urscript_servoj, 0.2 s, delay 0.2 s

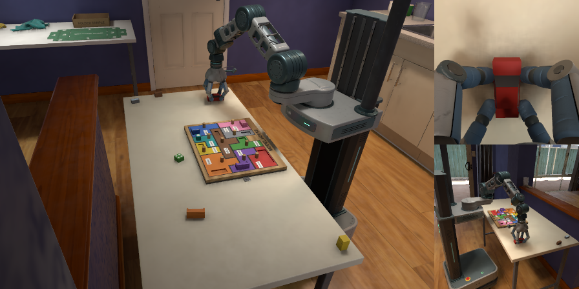R joints 5 78 53 81 0 46 -114, 280 -476 27, 0 0 -100, 86 50 0, 50, tips 0 -34 157, 35 0 157, 0 35 157, -33 0 157. Torso joints 579. Base. Camera 991 852 729, -40 -73 -56, -88 47 3
servoj([0.0957, 1.3579, 0.9211, 1.4140, -0.0004, 0.8049, -1.9814])
rq_move(176)
set_thumb([0.000, -0.034, 0.157])
set_index([0.035, 0.000, 0.157])
set_middle([0.000, 0.035, 0.157])
set_ring([-0.033, 0.000, 0.157])
set_torso([0.579])
set_base([0.000, 0.000, 0.0000])

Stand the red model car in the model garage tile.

servoj([0.0222, 1.4216, 0.7361, 1.5204, -0.0002, 0.8818, -1.9545])
rq_move(201)
set_thumb([0.000, -0.025, 0.154])
set_index([0.019, 0.000, 0.152])
set_middle([0.000, 0.018, 0.152])
set_ring([-0.018, 0.000, 0.152])
set_base([0.000, 0.000, 0.0002])
